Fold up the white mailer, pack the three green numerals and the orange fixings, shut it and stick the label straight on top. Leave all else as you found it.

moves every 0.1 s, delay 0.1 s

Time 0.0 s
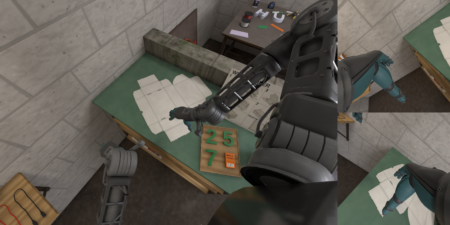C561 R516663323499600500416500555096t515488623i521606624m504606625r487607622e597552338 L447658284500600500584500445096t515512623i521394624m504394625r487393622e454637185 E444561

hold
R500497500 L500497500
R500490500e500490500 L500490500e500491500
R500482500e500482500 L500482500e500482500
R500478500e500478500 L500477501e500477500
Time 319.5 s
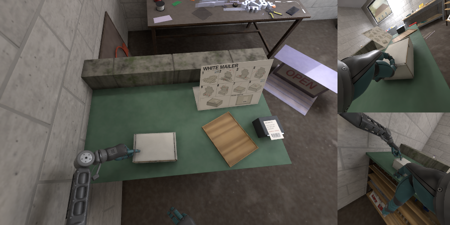C567 R509690200466594496446483582096t515488623i524604625m507606625r490540566e622615177 L442705274526597503416524451000t533422595i529390621m505460564r490462559e423645178 E495566

R520511471485482507500e519483517
R521507475487483509500e518484518
R523502480489485511500e516484518
R523497485491486513500e515484519
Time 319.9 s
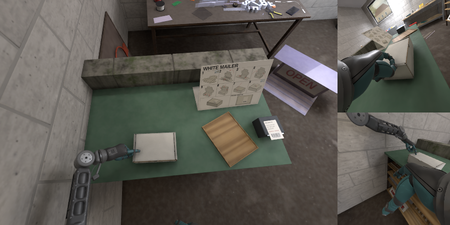C567 R518694187459585467427491567096t515488623i524604625m507606625r490540566e632606186 L442705274526597504416524451000t533422595i529390621m505460564r490462559e423646178 E495566

R524493492493488514500e514484519
R525491502495491516500e512485519
R526491514498495517500e511486519
R530495531503500517500e509488518
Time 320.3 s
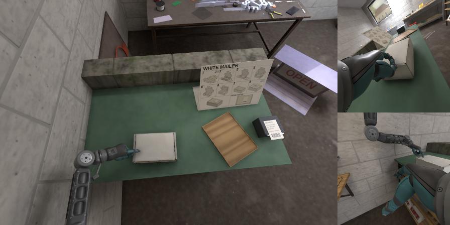C567 R528690186447572455421479558096t515488623i524604625m507606625r490540566e637599193 L442704274526597504416524451000t533422595i529390621m505460564r490462559e423645178 E495566

R536503553509505515500e506493516
R544512579516511512500e503498513
R554515603524517510500e500504510
R565510619531523507500e498507508
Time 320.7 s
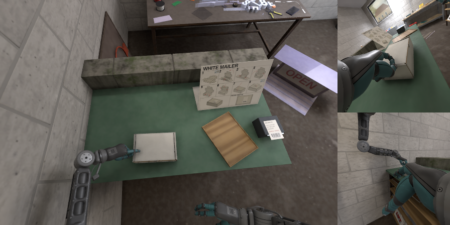C567 R545693217430568479436452560096t515488623i524604625m507606625r490540566e639598199 L442705274526597504416524451000t533422595i529390621m505460564r490462559e423645178 E495566

R576497625535527505500e498507507
R586482623539529503500e498507507
R594466615542531501500e498507507
R600454601542533499500e498506507
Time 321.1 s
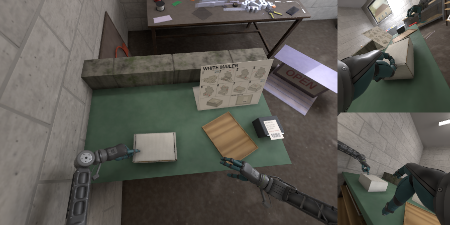C567 R579686270430558543461420545096t515488623i524604625m507606625r490540566e638600203 L442705274526597504416524451000t533422595i529390621m505460564r490462559e423645178 E495566

R601449579539533498500e498505505
R597455553532531497500e499503505
R587471525520528498500e500500502
R574491503507524500500e500499498
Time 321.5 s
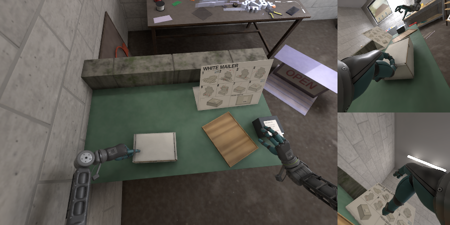C567 R620666296461530587472406520096t515488623i524604625m507606625r490540566e638600205 L442705274526597504416524451000t533422595i529390621m505460564r490462559e423645178 E495566

R562509485497520502500e501497495
R551521474490516504500e502496495
R543526469486513505500e502495495
R536526468485510505500e502494496
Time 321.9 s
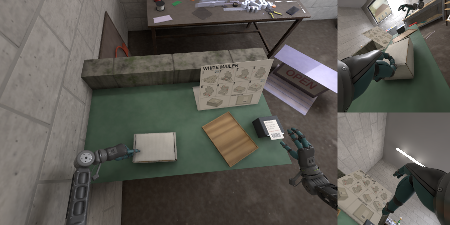C567 R642671289479535591481407531096t515488623i524604625m507606625r490540566e639599204 L442704274526597504416524451000t533422595i529390621m505460564r490462559e423645178 E495566

R530523470486508504500e502495497
R525518474489507503500e502495498
R519513479492506503500e501496498
R512508486495504502500
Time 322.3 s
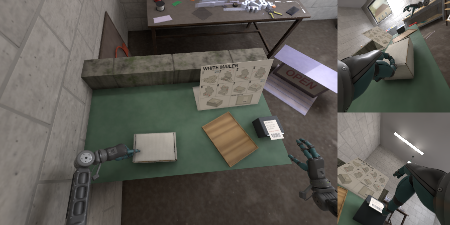C567 R654680278486550586490413549096t515488623i524604625m507606625r490540566e639597203 L442705274526597504416524451000t533422595i529390621m505460564r490462559e423645178 E495566

R506504493497502501500
hold
hold
hold
hold
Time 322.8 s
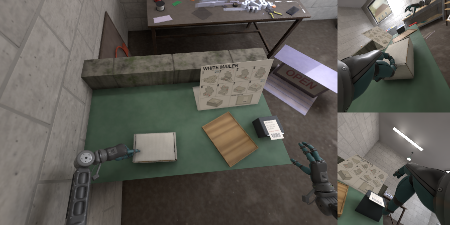C567 R657681275488553584493415552096t515488623i524604625m507606625r490540566e640596202 L442705274526597504416524451000t533422595i529390621m505460564r490462559e423645178 E495566

R501500500
hold
Rt500502501i500499500m500499500
R499509504t500518502i500488501m500488500
R499523511i500489500 Li500502501
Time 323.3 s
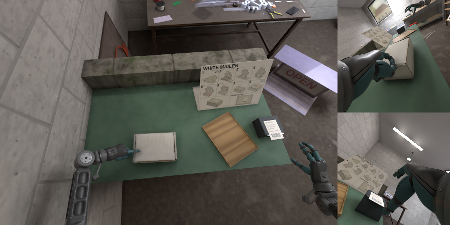C567 R657682275488553584492415552093t515493624i524599626m507602625r490540566e639598202 L442705274526597504416524451000t533422595i529390621m505460564r490462559e423645178 E495566

R497533518i500492499m500488500
R497534521t500509499i500492499m500488500
R498530524499501499500t500512500i500489500m500488500
R498527527t500513500i500488500m500488500
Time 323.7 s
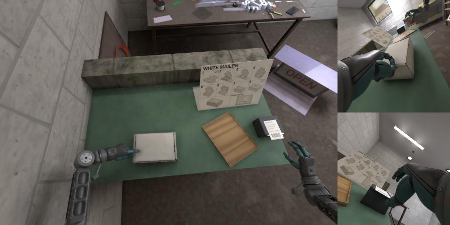C567 R656694282487553584493415552064t515509624i524587625m506587625r490540566e632612204 L442704274525597504416524451000t533422595i529390621m505460564r490462559e423645178 E495566

R498519522t500510500i500488500m500488500
R498509511t500503500i500498500m500497500
Rt502518496i499491499m500491498r500500498
Rt500504499i500496499m500496499r500500499 L501501499
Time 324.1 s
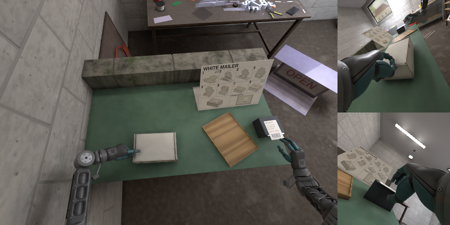C567 R655701290488553584492415553042t515520624i524576625m506576625r490540566e623623213 L442705274525597504416524451000t533422595i529390621m505460564r490462559e423645178 E495566

R500500501t501518495i499487498m499488497r500501498
R499500507t499492502i501501501m500501501r500500501
R498501517
R497501525
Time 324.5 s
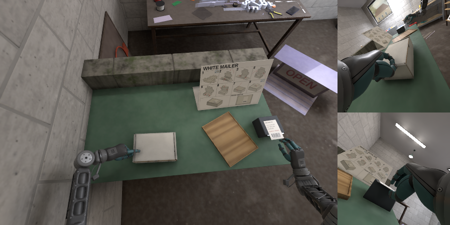C567 R654701293488553584492415553031t515525624i524571625m506571625r490540566e622624215 L442705274526597504416524451000t533422595i529390622m505460564r490462559e423645178 E495566

R496502528501500500500i500502500
R498501520
R498500510
hold
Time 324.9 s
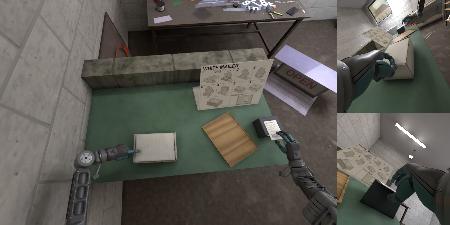C567 R653701301488553584492415552036t515521625i524573625m506572625r490540566e618627222 L442704274526597504416524451000t533422595i529390622m505460564r490462559e423645178 E495566

R501500499
hold
Rt500503500i500498500m500499500
Rt500507500i500495500m500495500 Li499502500
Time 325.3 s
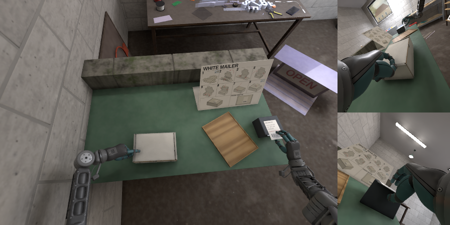C567 R653701301488553584492415552036t515522625i524572625m506572625r490540566e618627222 L442705274526597504416524451000t533422595i529390622m505460564r490462559e423645178 E495566

Ri500495500
Rt500506500i500495500m500495500
Rt500505500i500495500m500495500
Rt500505500i500495500m500495500 Li500503501
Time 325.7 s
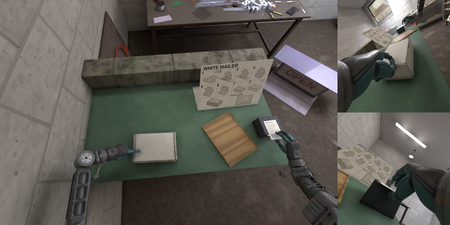C567 R653701301488553584492415552023t515529625i524566626m506567625r490540566e618627222 L442705274526597504416524451000t533422595i528390621m505460564r490462559e423645178 E495566

Rt500505500i500494500m500495500
Rt500505500i500494500m500495500
Rt500505500i500494500m500495500
Rt500505500i500494500m500495500 Li500503502
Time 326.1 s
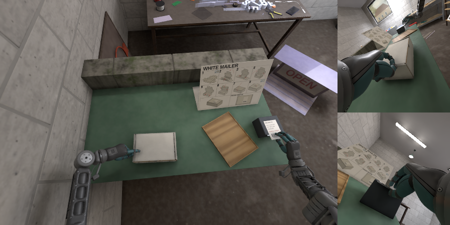C567 R653701301488553584492415552009t515535625i524559626m506560625r490540566e618627222 L442705274526597504416524451000t533422595i529390621m505460564r490462559e423645178 E495566

Rt500505500i500494500m500495500
Rt500506500i500494500m500495500
Rt500503500i500498500m500495500
Rt500506498i499496498m500499499 Li499502501
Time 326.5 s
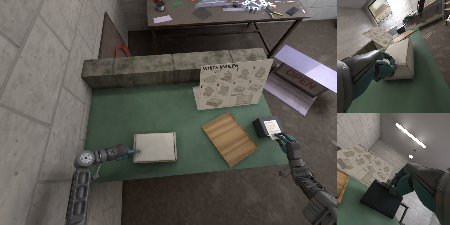C567 R653701301488553584492415552000t515540625i525554627m507554626r490540566e618627222 L442704274526597504416524451000t533422595i529391622m505460564r490462559e423645178 E495566

Rt501511496i498493497m499497497r500501498
Rt502516493i498492496m499495496r500500497 Li499501500
Ri498492496r500500497 Li500501500
Rt501515494i498492496r500500497
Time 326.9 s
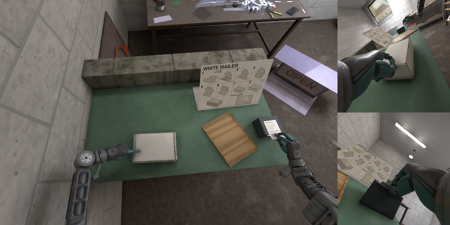C567 R653701301488552584492415552000t515541624i524552626m506553624r490540563e618627222 L442705274526597504416524451000t533422595i529390622m505460564r490462559e423645178 E495566

Ri498493496r500500497 Li500502500
Rm500497499r500500497
hold
Ri497491496r500501497 Li499502501
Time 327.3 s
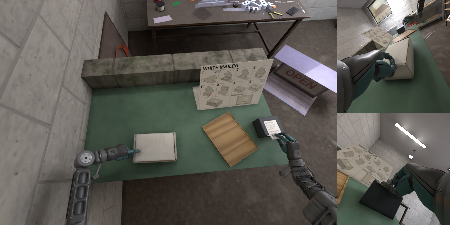C567 R653701301488552584492415552000t515542624i525554626m506554624r490540560e618627222 L442705274526597504416524451000t533422595i529390621m505460564r490462559e423645178 E495566

R501497497 L500499500i499503501
R501488494 L500496500
R501479490499500500500t502513495m500495498r500501498 L500495499
R501470488 L501494499i500499500
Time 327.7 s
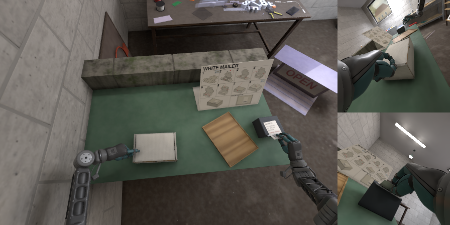C567 R654697299489553584493415553000t515543624i524553625m506554625r490542557e626620214 L442703274525597503416524451000t533422595i528393622m505460564r490462559e423645178 E495566

R500463489e534452479 L500493501i501497500
R498458488 L500493502500500501500
R492459487500499501500 L500494502
R482466488 L500494503499500502500
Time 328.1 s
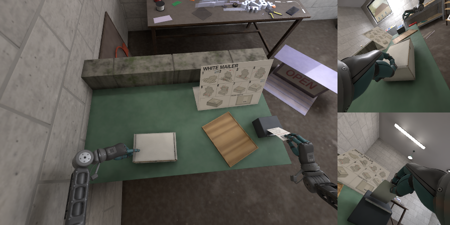C567 R653681294489554584493416553000t515543624i524553625m507554625r490542556e639598207 L442701274524597503416523451000t533422595i529390622m505460564r490462559e423645178 E495566

R470476490 L499494504
R458488491 L500494504500499502500
R450495492 L500494503500499502500
R447498492 L500494503499500502500
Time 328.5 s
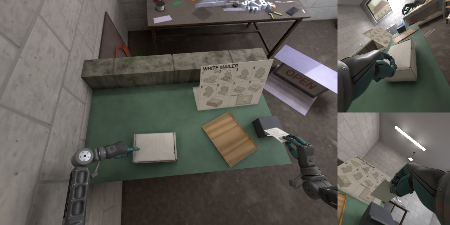C567 R637674289488554584493416553000t515543624i524553625m507554625r490542556e643586210 L442698276522598503416520450000t533422595i529390622m505460564r490462559e422645178 E495566

R446498493 L499494504499500502500
R446498493 L499495504500500503500
R446499492 L500495504500499503500
R446499492 L500495505499499503500
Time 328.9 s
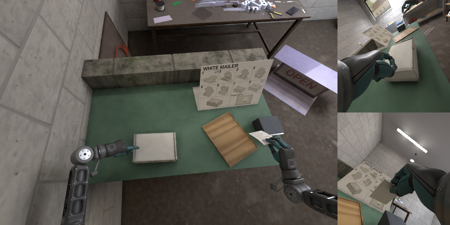C567 R615673286488554584493416553000t515543624i524553625m507554625r490542556e643586209 L442696277518598502415517450000t533422595i529390622m505460564r490462559e421645180 E495566

R446498493 L500494505499500503500
R446498493 L500494506499500503500
R447499492 L500495506499499503500
R447499492 L500495506499499503500
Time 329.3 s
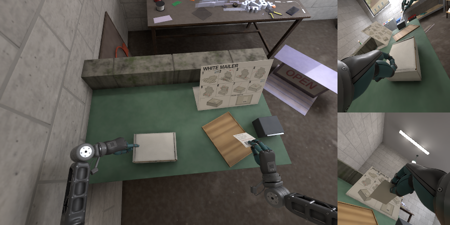C567 R593673283489553584493415553000t515543624i524553625m507554625r490542556e641593203 L442694280514599501415512449000t533422595i529390622m505460564r490462559e421646182 E495566

R446498492e489525486 L500495505499499503500
R446498493 L500495506499500504500
R446498493 L500495506499500504500
R446499492 L500495506500500504500
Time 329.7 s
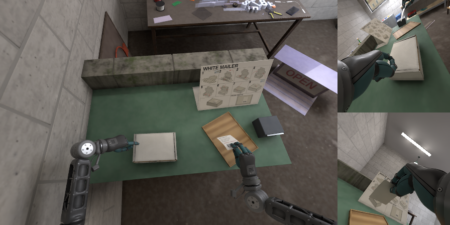C567 R570672280488553584493415553000t515543624i524553625m507554625r490542556e635604196 L441692282508600499415507448000t533422595i529390622m505460564r490462559e420646184 E495566

R446499492 L500495506499499503500
R447498493 L500495506499499503500
R446499494 L500495506499499503500
R446500496e469534490 L501496505499500504500
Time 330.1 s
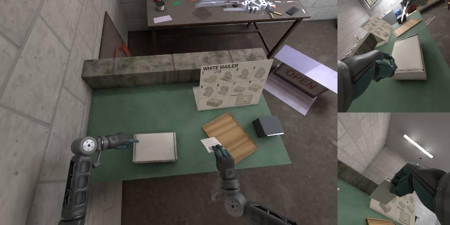C567 R548671277488553584493415553000t515543624i524553625m507554625r490542556e624618188 L441690284504600498415502447000t533422595i529390622m505460564r490462559e419646187 E495566

R446501499500500500500e465534493 L501497506499500503500
R447502504500501500500e460534495 L502496506500499503500
R446503505500502500500e455533496 L502497505500499503500
R446504506500502500500t502512496m499494497r499501500 L502497504499500503500
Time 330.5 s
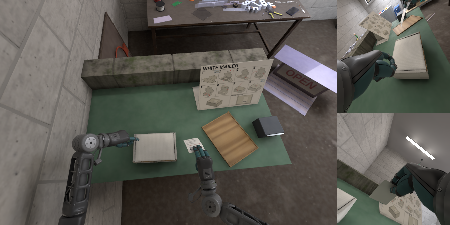C567 R526672278490553584494415553000t515543624i524553625m507554625r490542556e607632185 L442689287499600497416498446000t533422595i529390622m505460564r490462559e419646189 E495566

R446503507500502500500 L503497505499500502500
R446503507 L504497504500500502500
R446504506500502500500 L505499503500500502500
R447504506e450517509 L505499503499499502500
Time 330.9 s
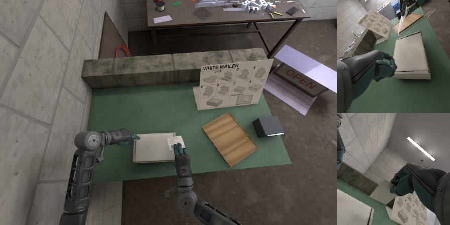C567 R503673280493553584495415553000t515543624i524553625m506554625r489543556e586643186 L443687288496600496416495446000t533422595i529390622m505460564r490462559e420647191 E495566

R450505507500502500500e453513512 L504498504499499502500
R459509506e460509512 L504498505500500502500
R469514502499501500500e469506510 L505499504500500502500
R483519499 L507500502
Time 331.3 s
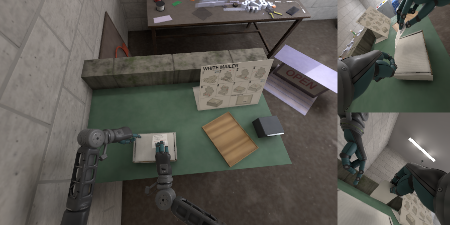C567 R485677283495553585497415553000t515543624i524553625m506554625r489543556e569647191 L444687290493600496416491446000t533422595i529390622m505460564r490462559e420647194 E495566

R493521495 L509501501
R499522491 L510502501
R500521488 L510502501
R501520488 L510502501
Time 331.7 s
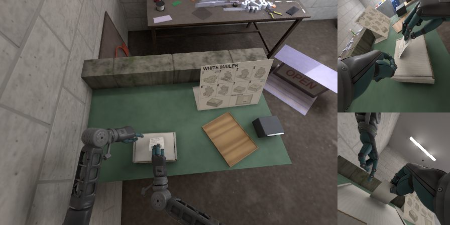C567 R483685279495553584497416553000t515543624i524553625m506554625r489543556e566648192 L448687290493600495417491446000t533422595i529390622m505460564r490462559e422647194 E495566

R501516489 L508502500
R501509494
hold
L500500500
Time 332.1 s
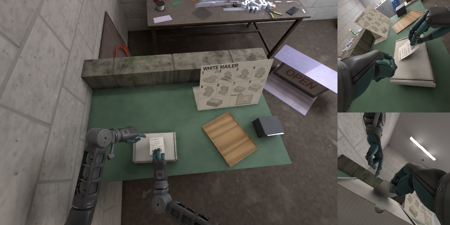C567 R484690276495554584497416553000t515543624i524553625m506554625r489543556e565647192 L450688290493600495417491446000t533422595i529390622m505460564r490462559e423647195 E495566

hold
R500500501500501500500
R501499502500504500500
R501500503500506500500
R501505502501506501500
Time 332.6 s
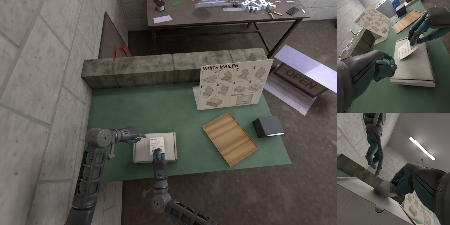C567 R484690277498554584498416554000t515543624i524553625m506554625r489543556e562647191 L451688290493600495417491446000t533422595i529390622m505460564r490462559e423647194 E495566

R501507501501504501500
hold
R500501500500501500500
hold
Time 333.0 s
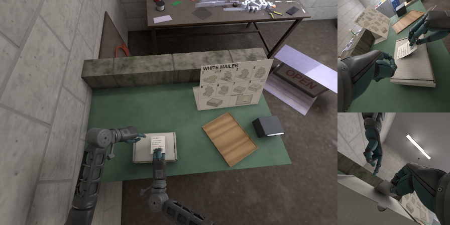C567 R485691278502553585502415553000t515543624i524553625m506554625r489543556e560648192 L451688290493600495417491446000t533422595i529390622m505460564r490462559e423647194 E495566

hold
L517504502e499500504
L533509503e503500506
L536512502e504501507
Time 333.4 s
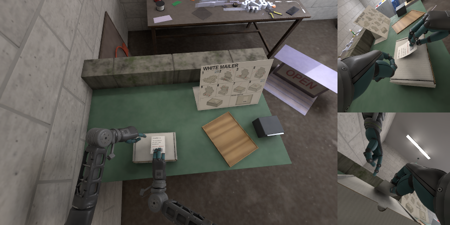C567 R484691277502553585502415553000t515543624i524553625m506554625r489543556e560647192 L455689291493600495417491446000t533422595i529390622m505460564r490462559e423648196 E495566

L530513501e499500507
L522514501e499500506
R500500500 L517512501500500500500
L510508500
